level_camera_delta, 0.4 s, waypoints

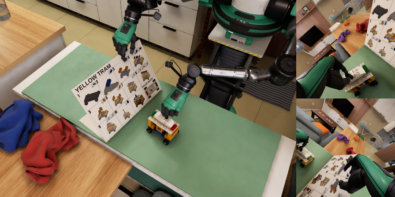R -84 684 775, 0 100 0, -53 0 -85, 23, tips 15 20 124, 15 73 126, 7 44 74, -10 40 66, -21 39 60. L 85 846 592, -5 100 2, 65 2 76, 2, tips 15 -36 124, 16 -60 125, 6 -45 63, -10 -43 56, -22 -42 51. Base. Camera 1017, 0 78 62, 100 0 0

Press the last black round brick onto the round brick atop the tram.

R499500500500500500501t500500500i500500500m500500500r500500500l500500499 L499506501496499494498t503479492i504521492m500500500r500500500l500500500 B500500500
